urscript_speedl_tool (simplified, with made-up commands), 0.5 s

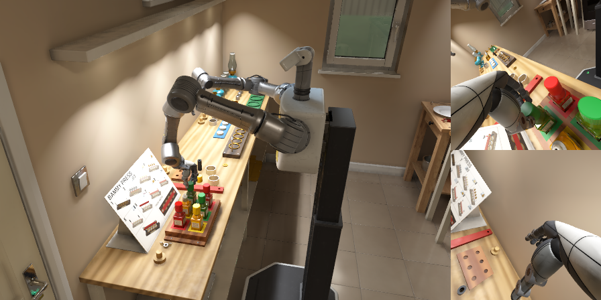R -236 752 1795, 0 100 0, -96 0 -28, 104, tips 9 -10 133, 25 112 135, 6 113 135, -11 113 131. L -166 921 1373, 0 100 1, -47 0 -88, 26, tips 15 -27 134, 26 -70 135, 6 -69 135, -11 -47 60. Base. Camera 1915, 0 48 88, 100 0 0

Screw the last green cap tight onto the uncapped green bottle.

right: speedl(in_tool([0.000, 0.000, 0.000, 0.00, 0.00, 0.00]), a=5)
right: rq_move(0)
right: set_thumb([0.000, 0.000, 0.000])
right: set_index([0.000, 0.000, 0.000])
right: set_middle([0.000, 0.000, 0.000])
right: set_ring([0.000, 0.000, 0.000])
left: speedl(in_tool([-0.001, -0.003, -0.027, 0.00, 0.00, 0.00]), a=5)
left: rq_move(142)
left: set_thumb([-0.004, 0.024, 0.001])
left: set_index([0.001, -0.028, 0.001])
left: set_middle([0.000, -0.029, 0.001])
left: set_ring([0.000, 0.005, 0.011])
set_base([0.000, 0.000, 0.000])
